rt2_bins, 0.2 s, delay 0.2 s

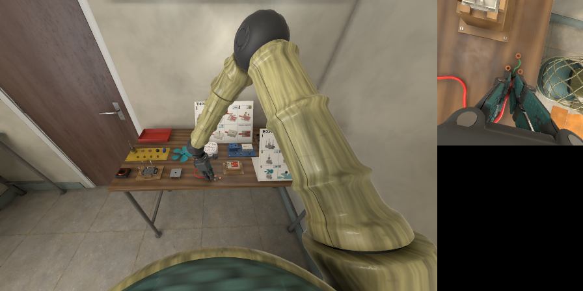R 657 0 26, -3 -24 -97, -99 15 0, 11. Camera 135 -8 709, 75 -7 -66, -9 -100 0

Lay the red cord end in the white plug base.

0 128 127 150 128 128 128 254
